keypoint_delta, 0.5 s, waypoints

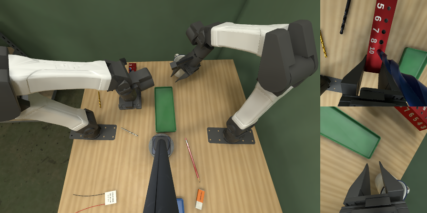R 68 544 399, -42 91 -2, -65 -28 71, 30. L -126 563 338, -5 97 24, 100 3 7, 36. Camera 623, 0 91 42, 100 0 0

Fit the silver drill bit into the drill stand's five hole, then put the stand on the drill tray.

R500500500500500500500500500 L485477518464498515499503473
